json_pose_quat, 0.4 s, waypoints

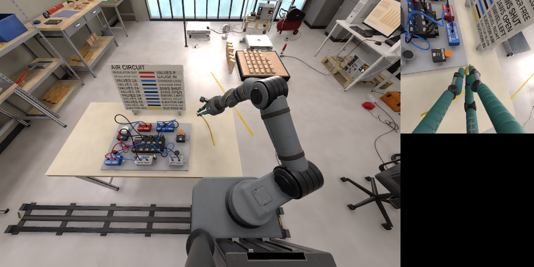R 614 170 225, 35 54 -77, 71 38 59, 15. Base. Head 0 57. Camera 9 168 911, 54 0 -84, 0 -100 0
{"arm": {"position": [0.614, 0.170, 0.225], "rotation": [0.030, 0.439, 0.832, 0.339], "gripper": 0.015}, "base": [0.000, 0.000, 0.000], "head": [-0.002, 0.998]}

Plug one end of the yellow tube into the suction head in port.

{"arm": {"position": [0.607, 0.194, 0.231], "rotation": [-0.058, 0.598, 0.767, 0.226], "gripper": 0.000}}
